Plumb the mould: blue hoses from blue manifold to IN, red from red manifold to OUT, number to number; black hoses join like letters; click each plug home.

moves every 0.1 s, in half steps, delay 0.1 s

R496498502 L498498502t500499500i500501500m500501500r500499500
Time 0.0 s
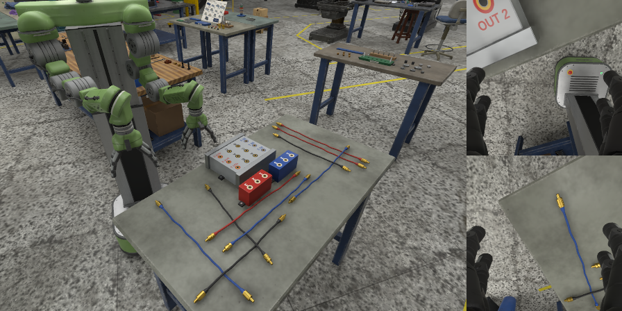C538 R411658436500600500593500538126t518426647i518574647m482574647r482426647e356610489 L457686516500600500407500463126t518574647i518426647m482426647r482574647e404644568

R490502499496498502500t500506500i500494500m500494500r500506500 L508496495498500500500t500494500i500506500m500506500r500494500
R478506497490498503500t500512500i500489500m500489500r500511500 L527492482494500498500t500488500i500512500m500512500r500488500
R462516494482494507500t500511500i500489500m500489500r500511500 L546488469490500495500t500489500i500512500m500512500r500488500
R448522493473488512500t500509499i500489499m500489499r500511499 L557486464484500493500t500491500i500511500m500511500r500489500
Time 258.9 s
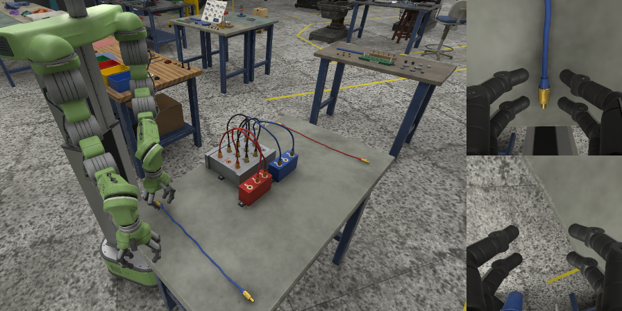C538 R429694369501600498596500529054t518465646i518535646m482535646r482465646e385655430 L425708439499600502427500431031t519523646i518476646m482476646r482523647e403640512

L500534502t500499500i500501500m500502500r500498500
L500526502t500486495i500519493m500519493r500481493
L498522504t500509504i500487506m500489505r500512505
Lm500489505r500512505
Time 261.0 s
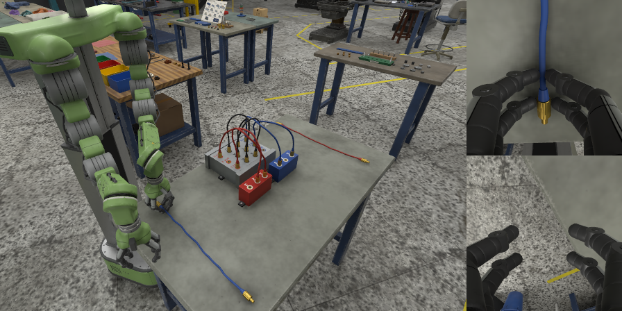C538 R428694369501600498596500529054t518465646i518535646m482535646r482465646e385655430 L425714438499600500427499431004t519508648i518487647m482483646r482517646e403643512

Lt500488494i500517493m500515495r500487496
Lt500470481i500541473m500539477r500462478
Lt500457465i500554449m500553455r500448456
Lt500455459i500557440m500554447r500446448
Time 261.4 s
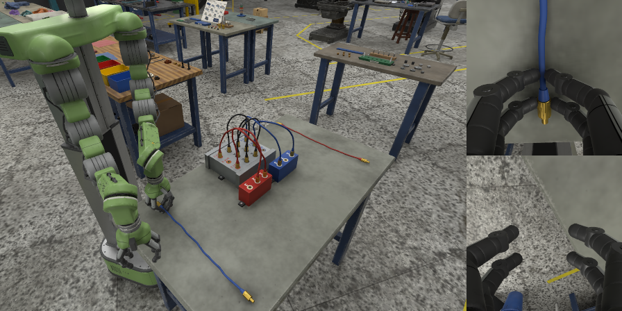C538 R429694369501600498596500529054t518465646i518535646m482535646r482465646e385655430 L425714438499600500427499431003t519507647i518488647m482486646r482514645e403643512

L498506506t500455460i500557441m500554448r500447450
R504500504 L498494506
R511500509 L499480508m500553449r500448451e500498502
R529500522 L503470514500502500500e501500510
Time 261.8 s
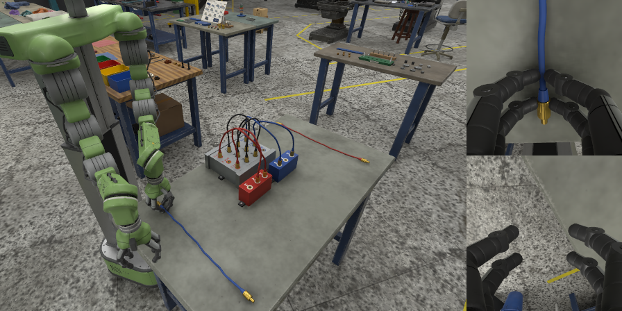C538 R429694369501600498596500529054t518465646i518535646m482535646r482465646e385655430 L425714439499600501427500431003t518507646i518488647m482487645r482512644e403643512

R548498533502500500500 L508470529500506500500
R567500543 L514474555500512500500
R579502547504500500500 L525478578500516500500
R581502549 L530484592500520500500
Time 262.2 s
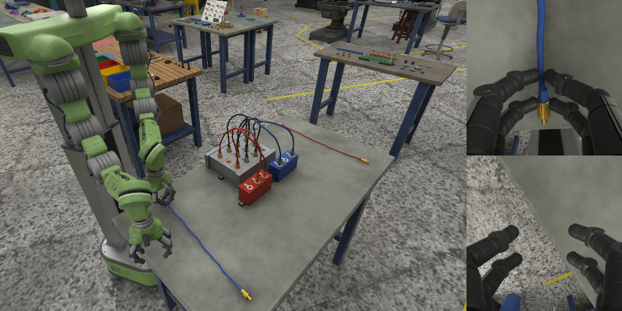C538 R438695374500600499596500529054t518465646i518535646m482535646r482465646e389654431 L427708444499600501424500435003t518507646i518488647m482487645r482512644e403644517

R573502545504498500500 L532488598502522500500
R565502542 L533494602502522500500
R562500538502500498500 L533496600502522500500e491518570
R558502538 L531496600502520500500
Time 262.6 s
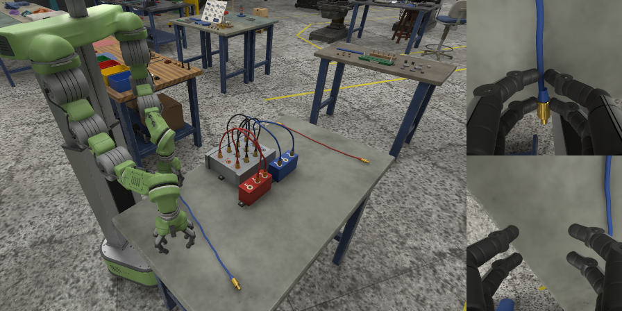C538 R454696384499600502595500530054t518465646i518535646m482535646r482465646e398651432 L434706464499600500416499446003t518507646i518488647m482487645r482512644e401647533

R558500540 L531496602502520500500
R555498542498500498500 L533496602502520500500
R555500542 L533498602502518500500
R556500540496500500500 L533498602502516498500
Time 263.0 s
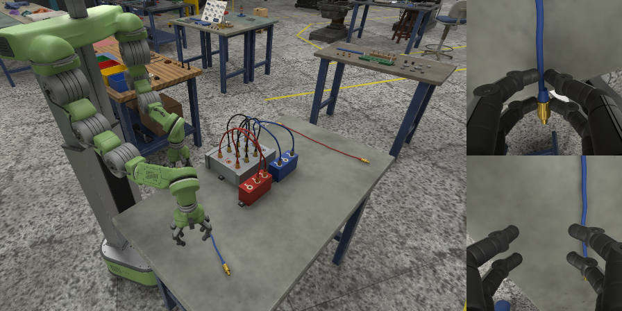C538 R466696391500600502596500530054t518465646i518535646m482535646r482465646e404648434 L441705484499600501409499459003t518507646i518488647m482487645r482512644e398650547

R556500540 L532498598502514498500
R550500537496500498500 L528496586502512500500
R542500533496500498500 L523494574502508500500
R534500526 L518496559
